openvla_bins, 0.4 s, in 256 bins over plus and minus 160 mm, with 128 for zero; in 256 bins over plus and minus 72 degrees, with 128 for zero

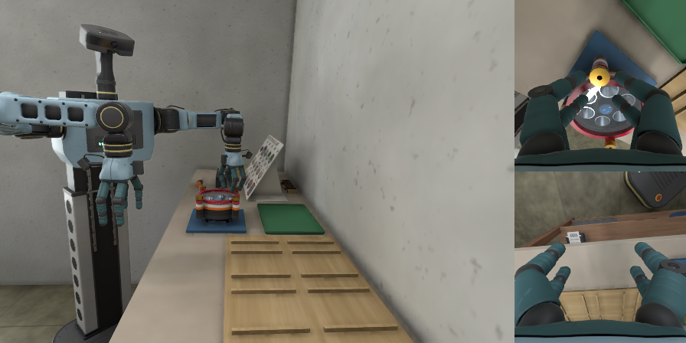R -320 94 673, -4 98 22, -1 -22 98, 87, tips 19 -52 131, 19 52 131, -19 52 131, -19 -52 131. L -96 55 1066, -6 97 23, 67 21 -71, 35, tips 18 25 131, 19 -26 131, -19 -25 131, -19 25 131. Base. Camera 422, 5 -97 -23

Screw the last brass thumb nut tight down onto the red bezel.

128 128 128 128 128 128 200 128 128 128 128 128 128 128 128 128 128 128 128 140 129 127 133 43 108 79 128 128 128 128 128 128 128 128 128 128 128 128 128 128 128
